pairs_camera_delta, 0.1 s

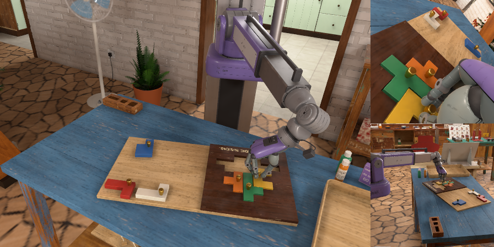R 223 151 920, -3 82 56, -99 -8 7, 10, tips 15 33 122, 24 55 121, 6 61 124, -8 29 66, -17 31 57. Camera 661, 3 -84 -54

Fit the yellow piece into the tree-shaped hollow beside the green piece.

position x=+0 y=+0 z=+0 grip=+17 thumb thumb_x=+0 thumb_y=-9 thumb_z=+0 index index_x=+0 index_y=+13 index_z=+2 middle middle_x=+0 middle_y=+9 middle_z=+0 ring ring_x=+0 ring_y=+0 ring_z=+3 little little_x=+0 little_y=+0 little_z=+6
